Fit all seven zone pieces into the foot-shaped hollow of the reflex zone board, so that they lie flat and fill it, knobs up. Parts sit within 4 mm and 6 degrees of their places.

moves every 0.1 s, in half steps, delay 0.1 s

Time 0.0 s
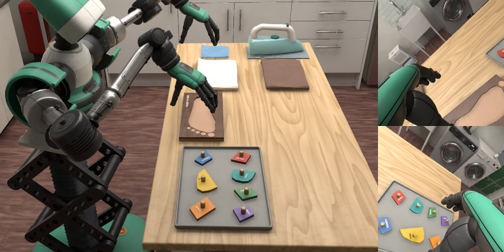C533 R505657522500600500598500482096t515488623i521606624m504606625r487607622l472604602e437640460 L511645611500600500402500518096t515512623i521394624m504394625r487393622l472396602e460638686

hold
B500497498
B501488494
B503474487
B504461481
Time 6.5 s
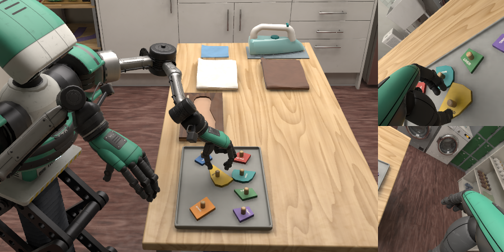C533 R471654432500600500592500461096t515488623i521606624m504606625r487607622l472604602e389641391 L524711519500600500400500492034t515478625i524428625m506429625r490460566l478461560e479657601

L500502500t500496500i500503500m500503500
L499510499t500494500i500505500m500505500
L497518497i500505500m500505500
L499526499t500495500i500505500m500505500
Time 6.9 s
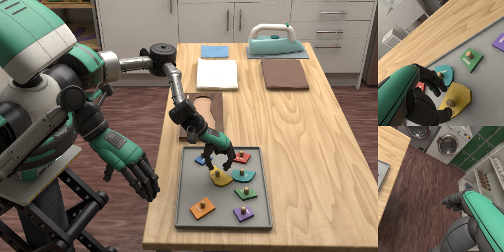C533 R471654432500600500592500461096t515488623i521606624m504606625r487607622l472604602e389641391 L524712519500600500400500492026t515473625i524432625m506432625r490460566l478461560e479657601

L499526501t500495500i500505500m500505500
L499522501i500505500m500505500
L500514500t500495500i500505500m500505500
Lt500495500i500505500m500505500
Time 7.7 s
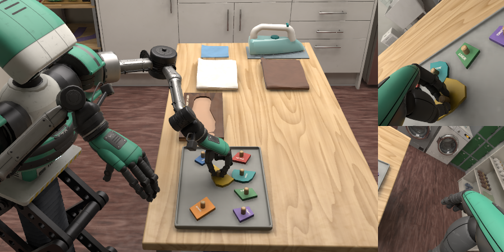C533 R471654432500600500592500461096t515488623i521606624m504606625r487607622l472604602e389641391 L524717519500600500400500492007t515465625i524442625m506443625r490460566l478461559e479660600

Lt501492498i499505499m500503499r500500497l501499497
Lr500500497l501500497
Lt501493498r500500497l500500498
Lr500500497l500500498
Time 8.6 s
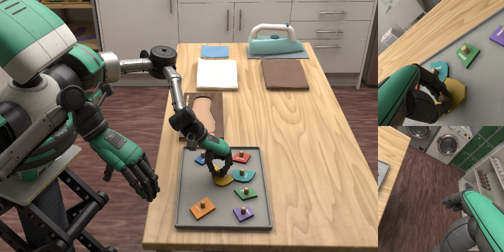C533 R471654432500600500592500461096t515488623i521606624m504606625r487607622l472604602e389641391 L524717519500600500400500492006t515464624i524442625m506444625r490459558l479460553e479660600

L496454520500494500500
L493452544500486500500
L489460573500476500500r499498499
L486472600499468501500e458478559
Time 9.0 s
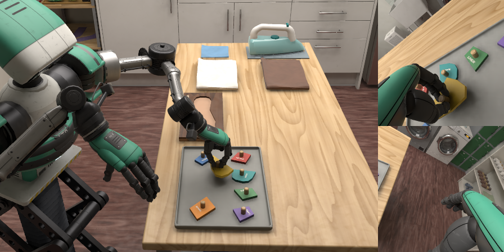C533 R471654432500600500592500461096t515488623i521606624m504606625r487607622l472604602e389641391 L523709523500600500401500488006t515464624i524442625m506444625r490459556l478459551e477657604

L480484622499460501500
L480494634500456503500
L480498637501456501500
L481500636501456501500
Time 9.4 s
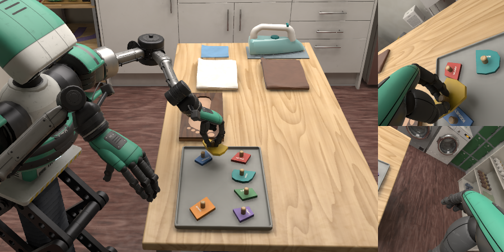C533 R471654432500600500592500461096t515488623i521606624m504606625r487607622l472604602e389641391 L520705546500600499407499463006t515464624i524442625m506444625r490457556l478459551e466653617

L480502634501456501500
L481502627500458503500
L483504616500462503500
L486510592500470500500
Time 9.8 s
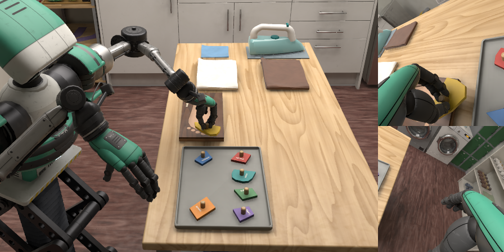C533 R471654432500600500592500461096t515488623i521606624m504606625r487607622l472604602e389641391 L516705573499600499422499437006t515464624i524442625m506444625r490457556l478459551e450650629

L490516563500478500500
L495520533501488501500
L498522514
R500500500 L500518503
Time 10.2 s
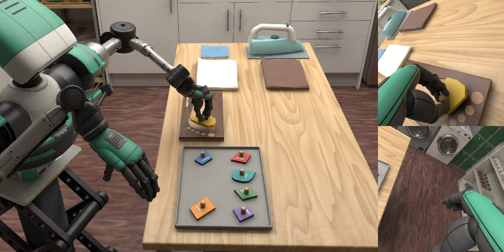C533 R471654432500600500592500461096t515488623i521606624m504606625r487607622l472604602e389641391 L513708587499600499434498425006t515464624i524442625m506444625r490457556l478459551e442649633

hold
hold
hold
L497502500503498500500
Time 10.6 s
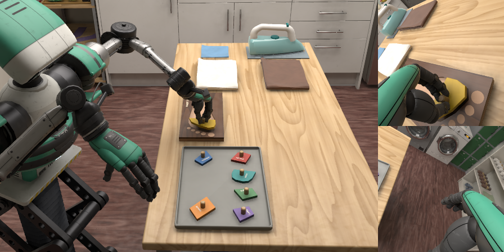C533 R471654432500600500592500461096t515488623i521606624m504606625r487607622l472604602e389641391 L513710587499600499434499425006t515464624i524442625m506444625r490457556l478459551e442649633

L496506502504498498500
L496508502
L499510501503500500500t502492497i499506498
L500510500
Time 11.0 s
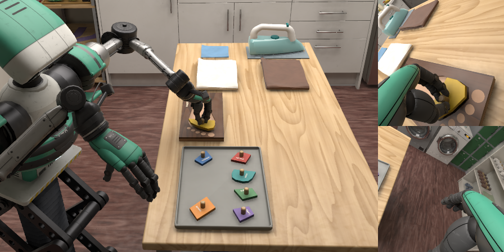C533 R471654432500600500592500461096t515488623i521606624m504606625r487607622l472604602e389641391 L513712587499600501434501425006t515464624i524442625m506444625r490457556l478459551e442649633

L500510500
L500508500
L500506500500498500500
L500506497
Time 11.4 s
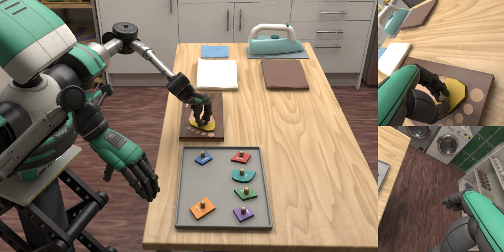C533 R471654432500600500592500461096t515488623i521606624m504606625r487607622l472604602e389641391 L513714587499600502434501425006t516464624i524442625m506444625r490457556l478459551e443649633

L501504496500496500500
L501504496
L501502499
L500502500
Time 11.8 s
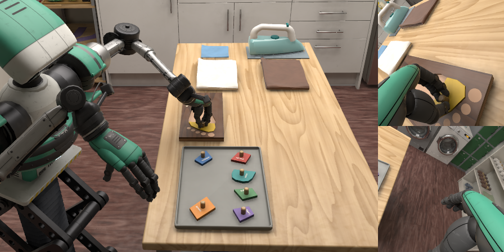C533 R471654432500600500592500461096t515488623i521606624m504606625r487607622l472604602e389641391 L513715587499600502436501423006t515463624i524442625m506444625r490457556l478459551e444650632

hold
hold
hold
L500502500t501496499i499503499m500501500
Lt501500500i500500501m500501500
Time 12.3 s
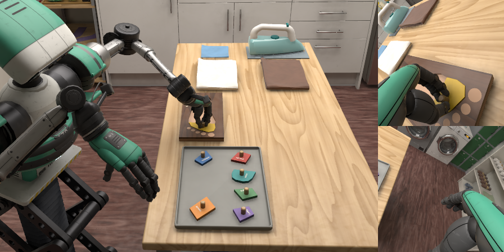C533 R471654432500600500592500461096t515488623i521606624m504606625r487607622l472604602e389641391 L513715587499600502436501423006t515463624i524442625m506444625r490457556l478459551e444650632

Lt500501500i500499500m500499500
Lt500501500i500498500m500498500
Lt500502500i500497500m500497500
L500500500t500503500i500496500m500497500
L500496500t500510500i500489500m500490500r500502504l500501503
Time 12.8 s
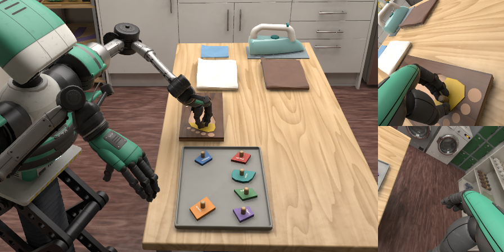C533 R471654432500600500592500461096t515488623i521606624m504606625r487607622l472604602e389641391 L513715587499600502436501423010t515466624i524441625m506441625r490457556l478459551e444650632

L500492500t500515500i500485500m500488500
L500486500t500510500i500490500r500502507l501502506
L500480497t500504500i500497500
L504472490t500499500i500502500r500500504l500500503
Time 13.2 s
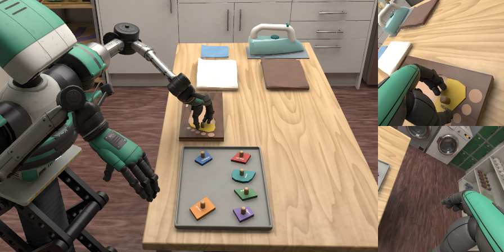C533 R471654432500600500592500461096t515488623i521606624m504606625r487607622l472604602e389641391 L513713587499600502436501423036t515479624i524427625m506429625r490460562l478461556e444649632

L510470477500496500500r500500502l500500502
L521476452500490500500r500500502
L532484427500486500500r500500502
L543494407500484500500l501500501e601520434
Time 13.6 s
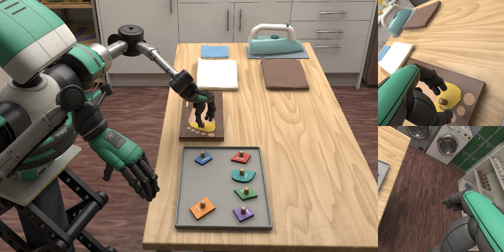C533 R471654432500600500592500461096t515488623i521606624m504606625r487607622l472604602e389641391 L516708580499600501439501420034t515478624i524429625m506429625r490460565l478461559e449651630

L549496396500482500500
L550496392501480499500
L547498389499480499500
L547500389499480499500e578512388
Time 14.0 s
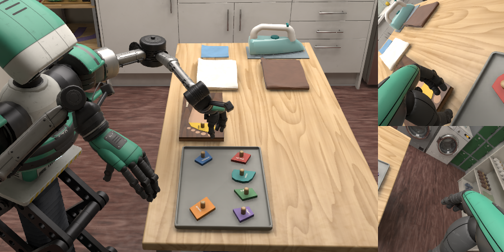C533 R471654432500600500592500461096t515488623i521606624m504606625r487607622l472604602e389641391 L525708560499600501450501413034t515478624i524429625m506429625r490459566l479461559e470655614

L547500389499480499500e568492384
L549498391500480497500e559472376
L549498391500480497500e546462373
L545502401499482499500e532464376
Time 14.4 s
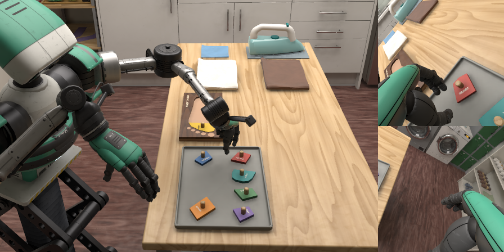C533 R471654432500600500592500461096t515488623i521606624m504606625r487607622l472604602e389641391 L535708538499600501463500407034t515478624i524429625m506429625r490459566l479461559e484654591

L537506416499484499500e518480393
L529510440500488497500e508498419
L518514462
L509510484499498499500
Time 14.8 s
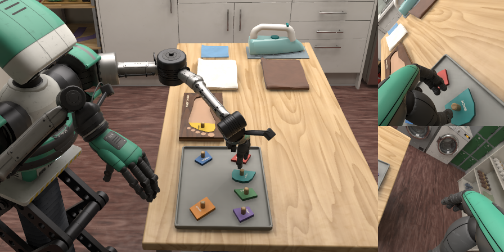C533 R471654432500600500592500461096t515488623i521606624m504606625r487607622l472604602e389641391 L542710522500600501473501404034t515478624i524429625m506429625r490459566l479461559e489649568

L502504494
L500500500
hold
hold
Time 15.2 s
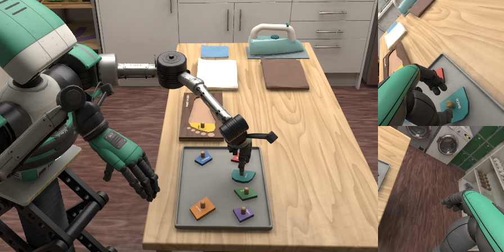C533 R471654432500600500592500461096t515488623i521606624m504606625r487607622l472604602e389641391 L543711520500600500473500404034t515478624i524429625m506429625r490459566l479461559e489650565

L497510500t500496500i500505500m500504500
L494520500
L493530499t500496500i500505500m500504500
L496528499t500497500i500505500m500504500
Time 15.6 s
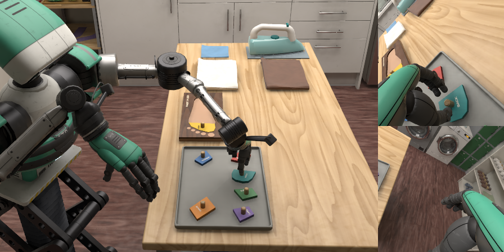C533 R471654432500600500592500461096t515488623i521606624m504606625r487607622l472604602e389641391 L542713520500600500473500404027t515474624i524433625m506432625r490459566l479461559e489651565

L497524500t500497500i500505500m500504500
L500514500t500497500i500505500m500504500
Lt500497500i500505500m500504500
Lt500497500i500505500m500504500
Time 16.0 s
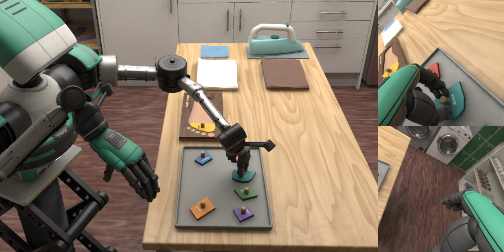C533 R471654432500600500592500461096t515488623i521606624m504606625r487607622l472604602e389641391 L542718520500600500473500404018t515471624i524439626m506437625r490459566l479461559e489654565

Lt500496500i500504500m500504500
Lm500504500
Lt499496500m500504500
Lt500498499i499503499m500500499
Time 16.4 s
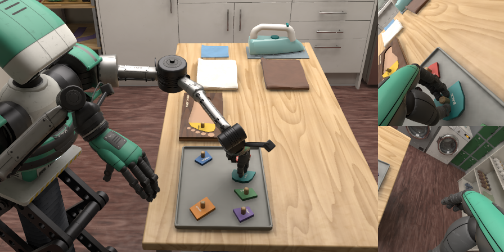C533 R471654432500600500592500461096t515488623i521606624m504606625r487607622l472604602e389641391 L542718520500600500473500404010t515468624i524443626m506442625r490459566l479461559e489654565

Lt500497499r500500497l500500498
Lt501498499m500499500
Lt501497499i500504499m500501500r500500497l500500497
Lm500502500r500500497
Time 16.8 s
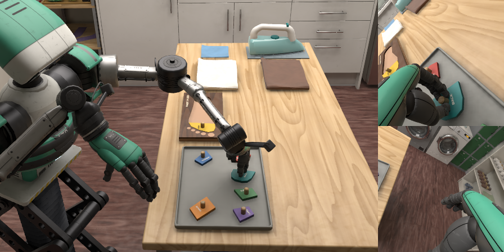C533 R471654432500600500592500461096t515488623i521606624m504606625r487607622l472604602e389641391 L542718520500600500473500404008t515466624i524445625m506442625r490460564l479461558e489654565

Lr500499498l500499498
L500492500t501496499r500499498
L500480500t501495499i499502499r500499498l500499498
L498464506500504500500m500502499
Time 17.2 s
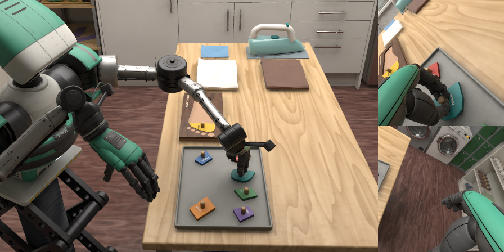C533 R471654432500600500592500461096t515488623i521606624m504606625r487607622l472604602e389641391 L542717520500600500473500404007t515466624i524446625m506443625r490459561l478460555e489654565

L494452516500510500500r500500498
L492450536500522500500e496466558
L487458560500538500500
L482472583500554500500t500495499i499503499r500499499l501500499
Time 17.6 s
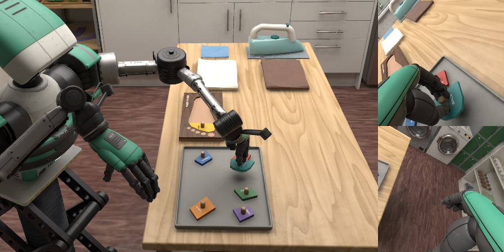C533 R471654432500600500592500461096t515488623i521606624m504606625r487607622l472604602e389641391 L541708525500600500463500407006t515466624i524446625m506443624r490459559l478459554e489649571

L476486599500564500500t501494499m500503499
L475494606501570501500t501493498i499504499r500499498l500499498
L472498606500572503500
L472500606499572501500i499505499m500504499
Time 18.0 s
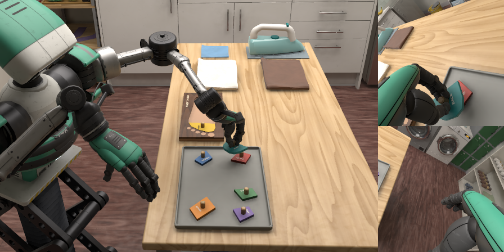C533 R471654432500600500592500461096t515488623i521606624m504606625r487607622l472604602e389641391 L537705544501600500426501432006t515465624i524446625m506443625r490458557l478459552e480646599

L472500606499570501500r500499499
L474500608500572500500
L475500606499572499500
L474502608497572500500
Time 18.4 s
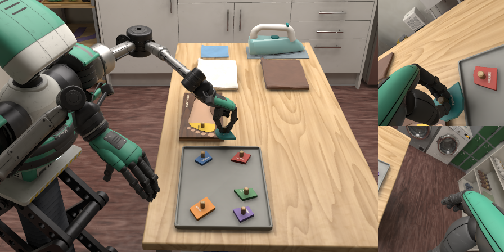C533 R471654432500600500592500461096t515488623i521606624m504606625r487607622l472604602e389641391 L531705566500600500403500476006t515465624i524446626m506443625r490457556l478458551e457649625

L474500608499572501500e371524552
L477500608500572500500e390524534
L478500606499570499500e413524519
L480498607497570500500e437518511
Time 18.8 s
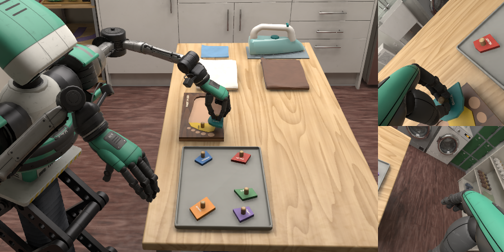C533 R471654432500600500592500461096t515488623i521606624m504606625r487607622l472604602e389642391 L526705587500600500403500525006t515465624i524446626m506443625r490457556l478458551e432654636

L478500609497570500500
L478500609499572499500
L477498608499574499500
L478498606500576500500
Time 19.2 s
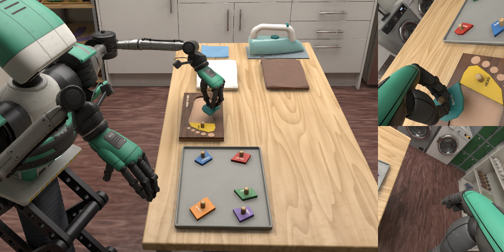C533 R471654432500600500592500461096t515488623i521606624m504606625r487607622l472604602e389641391 L521705609500600499426501567006t515465624i524446626m506443625r490457556l478458551e422657637

L477500608500576500500
L478502603500570500500
L480504595501564501500
L485508575501552501500
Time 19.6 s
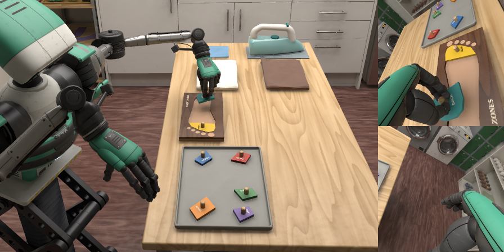C533 R471654432500600500592500461096t515488623i521606624m504606625r487607622l472604602e389641391 L516705630500600498466502594006t515465624i524446626m506443625r490457556l478458551e430657636

L487516550501538501500
L493522529503522503500
L497524513t501494499i499503499
L499520504t501496499i499502499m500503498
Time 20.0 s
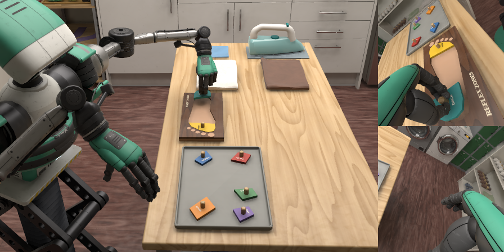C533 R471654432500600500592500461096t515488623i521606624m504606625r487607622l472604602e389641391 L514709639499600498488502599006t515465624i524446626m506443625r490457556l478458551e439654634

L500512500r500501501l501500501
hold
Li500502499m499502499r500501502
hold
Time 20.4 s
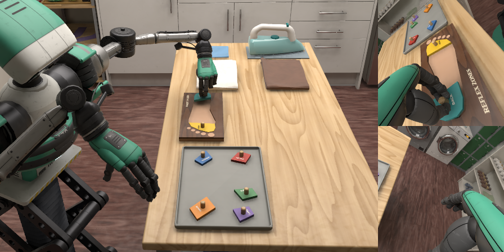C533 R471654432500600500592500461096t515488623i521606624m504606625r487607622l472604602e389641391 L514711639499600499489501599006t516466624i523446625m507444624r490458557l479459552e441654633

hold
L500502497503506503500
L501504493505512507500
L501506493
